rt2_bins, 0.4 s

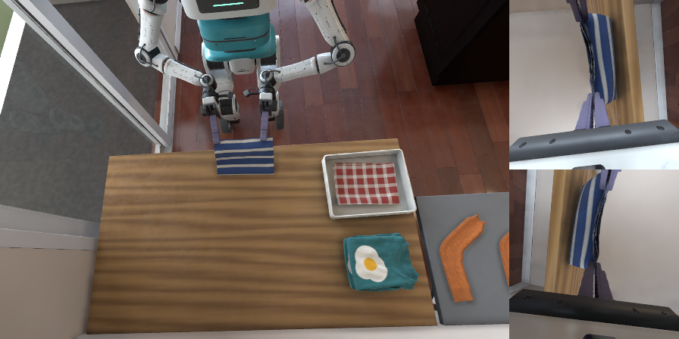R 498 -102 889, 99 11 -13, 13 0 99, 4. L 498 85 889, 98 -13 -13, -13 0 -99, 5. Base. Camera 947 100 1899, -30 -5 -95, 4 100 -7

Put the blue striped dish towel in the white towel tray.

0 146 129 166 127 145 128 246 146 129 166 128 145 128 246 128 128 128
